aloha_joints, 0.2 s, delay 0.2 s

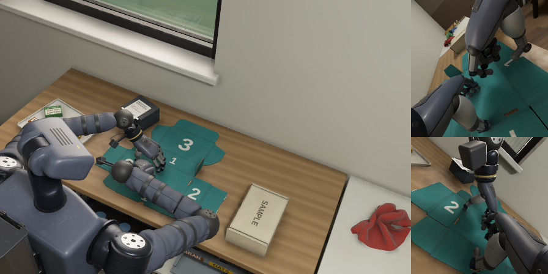R joints 63 14 -82 115 22 -99 82, 467 46 828, 11 1 -99, 99 10 11, 27, tips 16 17 107, 17 76 108, 6 44 74, -10 40 66, -21 39 59. L joints 61 33 -66 84 89 -64 -42, 559 80 796, 2 -1 -100, -14 99 -1, 74, tips 11 -2 124, 20 -92 125, 3 -91 124, -12 -84 122, -28 -87 110. Torso joints 602. Base. Camera -410 -649 2160, 64 33 -70, 52 -85 8
[1.072, 0.584, -1.148, 1.470, 1.553, -1.126, -0.733, 0.77, 0.011, -0.002, 0.124, 0.020, -0.092, 0.125, 0.003, -0.091, 0.124, -0.012, -0.084, 0.122, -0.028, -0.087, 0.110, 1.093, 0.245, -1.424, 1.999, 0.388, -1.724, 1.437, 0.29, 0.016, 0.017, 0.107, 0.017, 0.076, 0.108, 0.006, 0.044, 0.074, -0.010, 0.040, 0.066, -0.021, 0.039, 0.059, 0.602, 0.000, 0.000, 0.000]

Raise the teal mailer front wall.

[1.058, 0.575, -1.167, 1.448, 1.544, -1.133, -0.742, 0.62, 0.015, -0.005, 0.125, 0.021, -0.088, 0.126, 0.004, -0.090, 0.125, -0.012, -0.084, 0.122, -0.028, -0.087, 0.110, 1.038, 0.251, -1.474, 2.059, 0.324, -1.757, 1.486, 0.29, 0.016, 0.017, 0.107, 0.017, 0.076, 0.108, 0.006, 0.044, 0.075, -0.010, 0.040, 0.066, -0.022, 0.039, 0.059, 0.601, 0.000, 0.000, 0.000]
